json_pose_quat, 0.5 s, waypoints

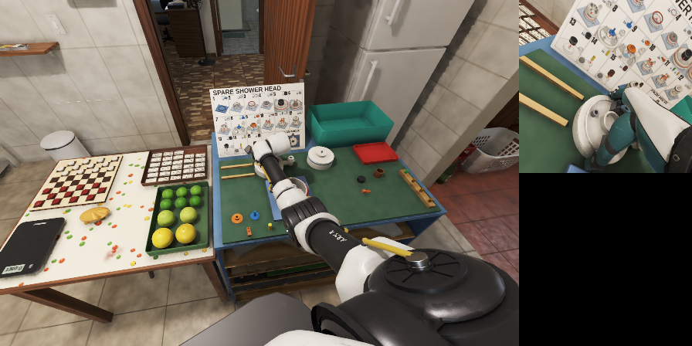R 628 -392 38, 0 0 -100, 94 -33 0, 96, tips 16 -22 118, 22 113 121, 4 113 121, -12 111 120, -28 103 103. Base. Camera 62 -42 701, 59 -33 -73, -48 -87 0
{"arm": {"position": [0.628, -0.392, 0.038], "rotation": [0.000, -0.817, -0.577, -0.002], "gripper": 0.096, "thumb": [0.016, -0.022, 0.118], "index": [0.022, 0.113, 0.121], "middle": [0.004, 0.113, 0.121], "ring": [-0.012, 0.111, 0.120], "little": [-0.028, 0.103, 0.103]}, "base": [0.000, 0.000, 0.000]}

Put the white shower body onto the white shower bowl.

{"arm": {"position": [0.599, -0.391, 0.097], "rotation": [0.000, -0.820, -0.573, 0.000], "thumb": [0.014, -0.011, 0.121], "index": [0.020, 0.099, 0.126], "middle": [0.004, 0.107, 0.123], "ring": [-0.012, 0.108, 0.121]}, "base": [0.000, 0.000, 0.001]}
